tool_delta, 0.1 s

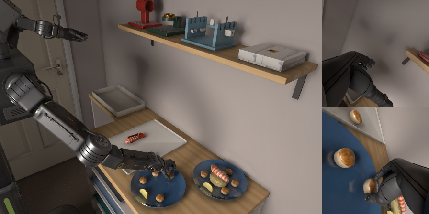R 69 866 847, 42 91 -7, 33 -8 94, 19, tips 13 16 105, 12 59 105, 6 37 56, -8 35 50, -18 34 45. L -410 298 1287, 93 36 8, 13 -11 -99, 81, tips 13 10 103, 18 -89 104, 3 -89 105, -11 -90 102, -24 -88 86. Base. Camera 903, 1 49 87, 100 -3 0

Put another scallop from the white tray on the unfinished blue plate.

R506498512500500500497t500501500i500500500m500500501r500500500l500500500 L500500500
